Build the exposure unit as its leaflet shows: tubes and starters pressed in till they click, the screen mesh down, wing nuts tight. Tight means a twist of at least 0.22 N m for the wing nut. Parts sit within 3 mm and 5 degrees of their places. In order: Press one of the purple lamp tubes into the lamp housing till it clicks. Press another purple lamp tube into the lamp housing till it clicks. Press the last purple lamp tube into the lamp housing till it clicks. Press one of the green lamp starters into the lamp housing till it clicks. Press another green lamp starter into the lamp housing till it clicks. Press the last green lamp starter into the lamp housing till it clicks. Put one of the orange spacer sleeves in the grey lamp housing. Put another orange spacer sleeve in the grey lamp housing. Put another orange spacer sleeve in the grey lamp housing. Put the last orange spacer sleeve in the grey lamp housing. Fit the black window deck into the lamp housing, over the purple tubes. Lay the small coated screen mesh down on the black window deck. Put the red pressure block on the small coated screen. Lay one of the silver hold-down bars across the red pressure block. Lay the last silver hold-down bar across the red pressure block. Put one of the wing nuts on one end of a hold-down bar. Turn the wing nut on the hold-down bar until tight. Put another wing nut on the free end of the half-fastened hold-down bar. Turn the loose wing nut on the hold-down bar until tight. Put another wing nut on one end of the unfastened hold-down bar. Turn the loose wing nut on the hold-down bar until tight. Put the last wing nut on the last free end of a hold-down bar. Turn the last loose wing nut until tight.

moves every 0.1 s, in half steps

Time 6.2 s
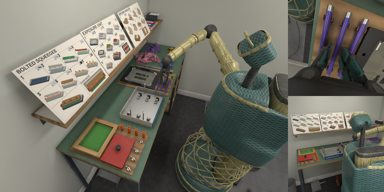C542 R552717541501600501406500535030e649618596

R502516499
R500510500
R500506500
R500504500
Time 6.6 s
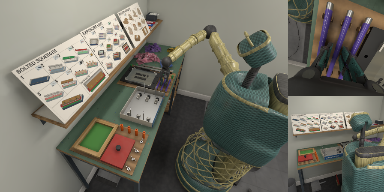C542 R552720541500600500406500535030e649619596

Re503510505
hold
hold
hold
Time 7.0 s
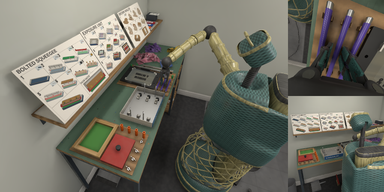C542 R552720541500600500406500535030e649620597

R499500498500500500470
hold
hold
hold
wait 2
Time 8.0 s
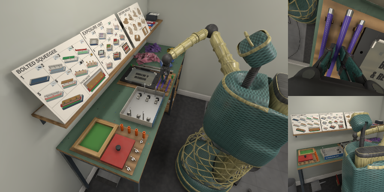C542 R552710541500600500406500535015e652616595

R496394497e524468490
R492394493e514464484
R478404478e490458476
R462418459e464456469
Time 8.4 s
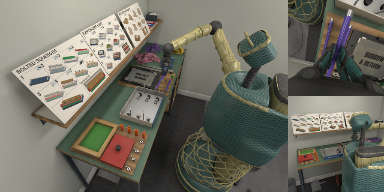C542 R550688539500600500406500535015e655608592

R442446442e437460462
R431474429e416468457
R426492423e408474454
R425500421e410480453
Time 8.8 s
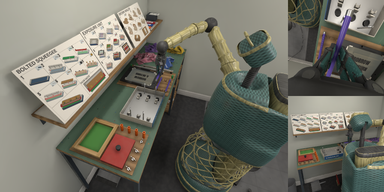C542 R536680524501600501406501535015e637600582

R425502421e411486451
R426504423e414492449
R424504424499500503500e415494446
R423504422e416498443
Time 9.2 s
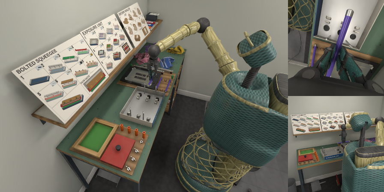C542 R519680507501600500406501535015e617598570

R423504422e419500440
R426504423e422504438
R426502423e424506437
R424504424499500503500
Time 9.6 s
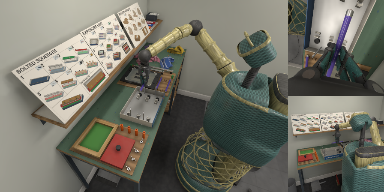C542 R502681490501600500406501535015e599598556

R425516426
R430528427e430526436
R441552440
R455576455
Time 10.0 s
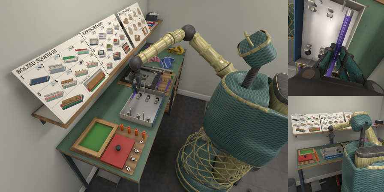C542 R487687474501600500406501535015e583604541

R474584475
R490578489e475538499
R499560498498500501500
R499542503
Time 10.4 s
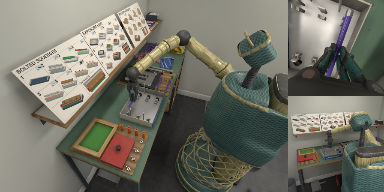C542 R484704471500600500406500535015e576611539

R500528500
R502518499
R501512502
R499508503
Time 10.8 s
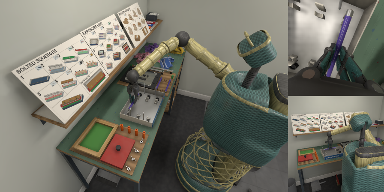C542 R484708471500600499406500535015e575613539

R500504500
hold
hold
R500500500
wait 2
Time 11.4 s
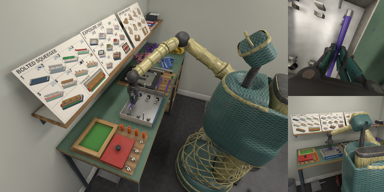C542 R484709471500600499406500535015e575613539

R500506504500502500500
R499514507
R498518505
R499516503
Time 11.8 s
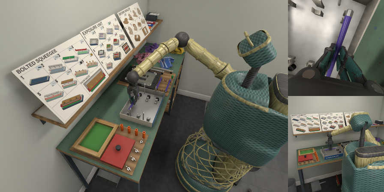C542 R484712472500600499407500536015e575614539

R500516500
R502518499
R502520499e496514504
R500520500
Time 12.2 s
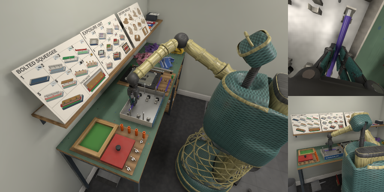C542 R484716472500600499407501536015e574617540

R500520500
R500518500
R500514500
hold
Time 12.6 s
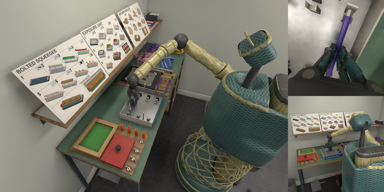C542 R484718472500600500407500536015e573618539

hold
R500508500
R500504500
R500500500
R500496500
hold
R500494500
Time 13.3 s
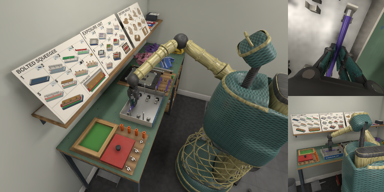C542 R484718472500600499407500536015e573617539

hold
hold
R500496500
R500498500500500500511
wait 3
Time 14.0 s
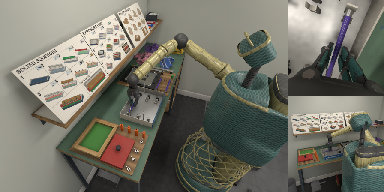C542 R484718472500600499407500536026e573617539

R499498498
R499480498
R500454500e511482504
R500422500e518470505
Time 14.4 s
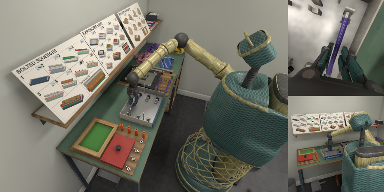C542 R483713472500600499407500536026e574615539

R503404501e525460501
R507396505e531454505
R519400515500500500504e538454513
R538416535e551456531
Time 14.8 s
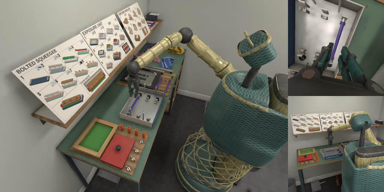C542 R485693473500600499407500536026e581605541

R557438552e563464549
R570464564e569472562
R577488569e572482569
R580500572e575490570
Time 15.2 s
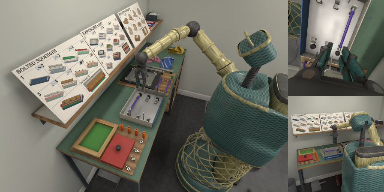C542 R500682487499600499407499536030e597599554

R581504573e578494566
R581506573e579498564
R579504573e580500563
R580504572501500497500e581504560
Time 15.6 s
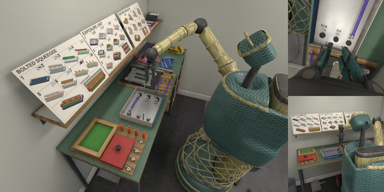C542 R518682503499600499407499536030e615597569

R580506572e585508558
R580506572e588512555
R580506572e591514553
R581504573e594518549
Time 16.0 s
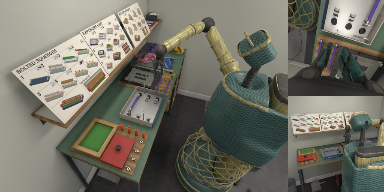C542 R535683519499600499407500536030e635600581

R581504573e597522546
R580508572e597528543
R578512571e597534541
R574526568e590540538
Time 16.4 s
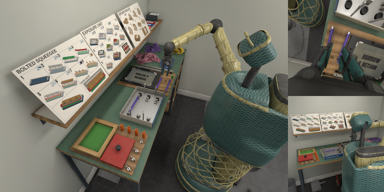C542 R553685535499600499407500536030e657606591

R569544562e580546534
R552560546e552544528
R532566529e525536519
R516558514502498499500e508526512
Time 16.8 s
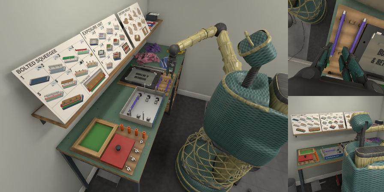C542 R564695545500600499407500536030e670616598

R507542505e499516507
R503526501502500499500e496508504
R502518499
R499512498
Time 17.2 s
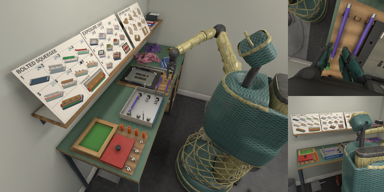C542 R566704546500600500406500535030e670618599

R499506498
R500504500
hold
hold
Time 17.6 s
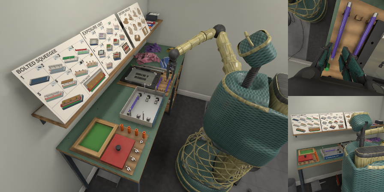C542 R566705546500600500406500535030e669619599

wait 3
R501498497
hold
R499500498
hold
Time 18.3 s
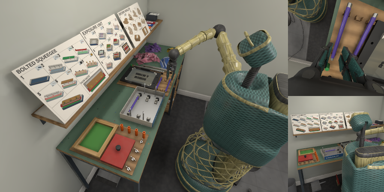C542 R566705546500600500406500535030e669618599

hold
R494512483
R488528468
R484540459
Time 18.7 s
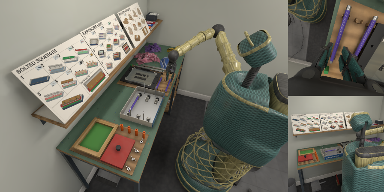C542 R564708543500600500406500535030e665618598

R484546459e449504496
R491544473
R496536488
R499524498
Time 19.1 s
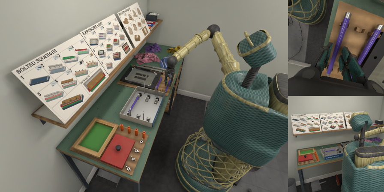C542 R562717537500600501406500535030e657619598

R500516500
R500512500
R499508498
hold
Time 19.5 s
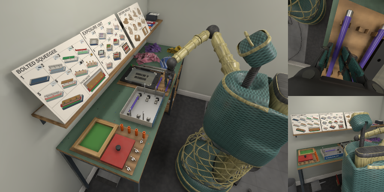C542 R562720537500600500406500535030e655620598

R500500500
R500500500500500500470
hold
hold
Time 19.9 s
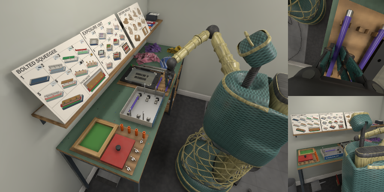C542 R562721537500600500406500535015e655620598

hold
hold
hold
R500478500
R500454500e519488497
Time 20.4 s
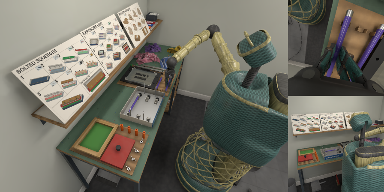C542 R562717537500600500406500535015e656619598

R501424497e527480496
R499406498e530470492
R496396497e525464488
R495396494e519462484
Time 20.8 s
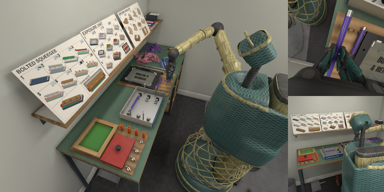C542 R562697536500600500406500535015e662613596

R482404478e496456478
R467416461e470452470
R450444440e439454463
R438470426e419458458
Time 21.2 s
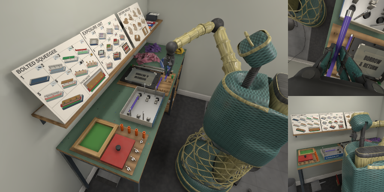C542 R554681526500600500406500535015e656603589

R434490421e409466456
R433500419e406474455
R432504418e407478452
R432504418e410482449
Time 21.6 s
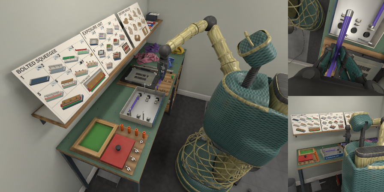C542 R539680509501600501406501535015e635596579

R432504418e413486447
R432504418e414490444
R433504419e417494441
R433506419e421496439
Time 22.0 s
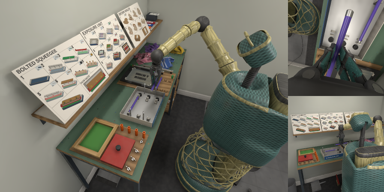C542 R524681491501600500406501535015e615594566

R432504418e422500438
R433506419e423504435
R434518421498500501500e424510437
R438534426e428518440
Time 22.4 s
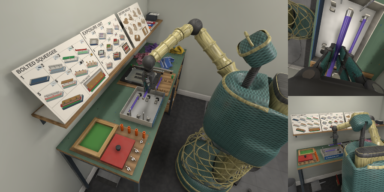C542 R509684473501600500406501535015e598594551

R450560440e434530452
R463580458e445536465
R479584477e460536482
R491574491e473530495
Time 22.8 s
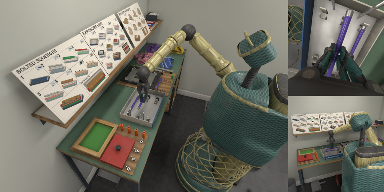C542 R502700465501600500406501535015e585601542

R500556500e483522502
R501538502e490516503
R500526500
R502518499
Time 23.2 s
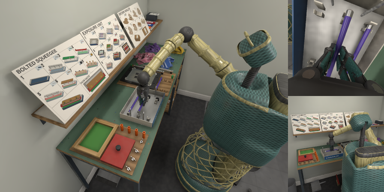C542 R502708465501600500406501535015e582605542

R502510499
R500506500
R500504500
hold
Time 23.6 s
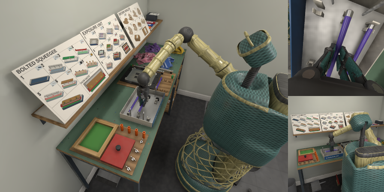C542 R502710465501600500406501535015e582606542

hold
R500500500
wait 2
R500508500
R502516499500502500500
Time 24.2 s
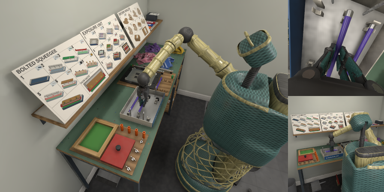C542 R502711465501600500407501536015e581606542

R502518499
R500516500
R500516500
R500518500
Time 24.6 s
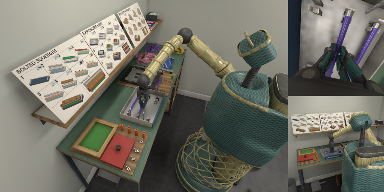C542 R502715465501600500407501536015e580607541

R500520500e496512504
R500518500e494514505
R500516500
R500514500
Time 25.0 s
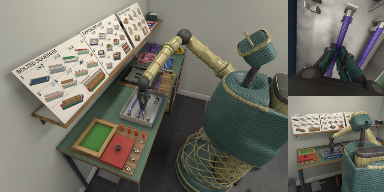C542 R502718465500600500407501536015e579610542

R500512500
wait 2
R500508500
R500504500
R500500500
R500496500
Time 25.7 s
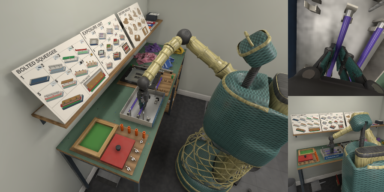C542 R502718465501600500407501536015e579610542

hold
hold
R500498500
R500500500500500500511
hold
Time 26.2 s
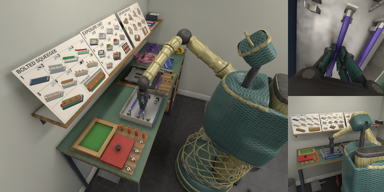C542 R502718465501600500407501536015e579609542

hold
hold
R502496499
R501478497
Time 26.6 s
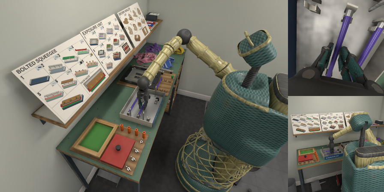C542 R502718465501600500407501536026e579609542

R499454498
R500424500e523472506
R501402502e531466509
R504394509501500502500e538458510
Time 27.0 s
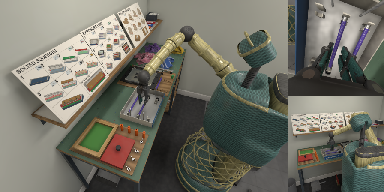C542 R502702465500600500407500536026e584603542

R511400521501500502497
R525418546502500504500
R537438569504500507500e571464549
R546466584503500510500e579478564
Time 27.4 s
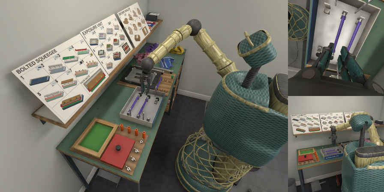C542 R507684475496600501407496536023e597594549

R550488591504500512500e582486566
R551500593505500511500e582494566
R551502593504500509500e583498564
R551502593504500509500e587500562
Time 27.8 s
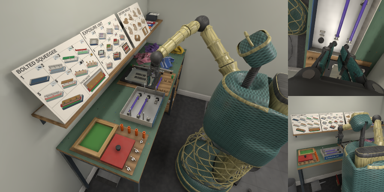C542 R519682495487599504408487536023e616592565

R551504593505500511500e588506561
R551504593505500511500e591510557
R551502593505500511500e595516556
R552502595507500510500e596522553
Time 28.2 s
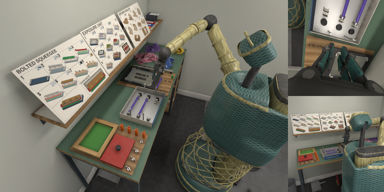C542 R530683516479597507409477535023e637594578

R551502593507500510500e597526550
R551506593504500509500e600532548
R551508593504500509500e601538546
R548524588505500511500e593546543
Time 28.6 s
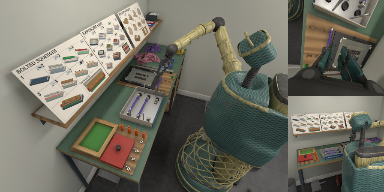C542 R542685537471595510411469534023e660602589

R544542579504500509500e580552539
R533558557504500504500e551550531
R521564537504500504500
R509556518
